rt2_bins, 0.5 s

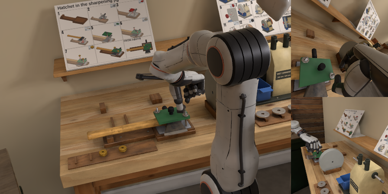R 160 -484 116, -12 -11 -99, -34 -93 14, 14, tips 25 41 155, 25 89 157, 9 63 93, -14 60 82, -31 58 74. Base. Camera 142 664 743, 13 -88 -45, -99 -10 -10

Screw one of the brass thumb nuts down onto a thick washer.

0 128 127 141 149 108 127 223 128 128 128 128 129 128 128 127 135 128 127 135 128 127 134 128 128 128
